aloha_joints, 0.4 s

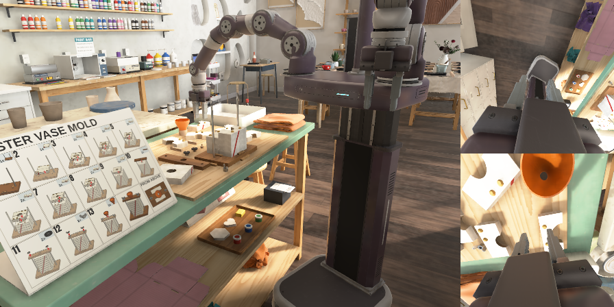R joints 75 60 20 57 1 44 -96, 191 -678 945, 0 2 -100, 34 -94 -2, 39. L joints 20 -3 30 112 0 43 0, 340 288 1156, -1 -1 -100, 35 -94 0, 42. Torso joints 849. Base. Camera 1047 649 1307, -58 -74 -34, -78 62 -3
[0.351, -0.058, 0.519, 1.948, 0.007, 0.743, 0.001, 0.45, 1.313, 1.048, 0.348, 1.001, 0.012, 0.761, -1.669, 0.41, 0.849, 0.000, 0.000, 0.000]

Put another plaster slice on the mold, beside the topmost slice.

[0.353, -0.057, 0.520, 1.948, 0.006, 0.741, 0.000, 0.45, 1.346, 1.210, 0.274, 0.844, 0.001, 0.813, -1.702, 0.41, 0.849, 0.000, 0.000, 0.000]
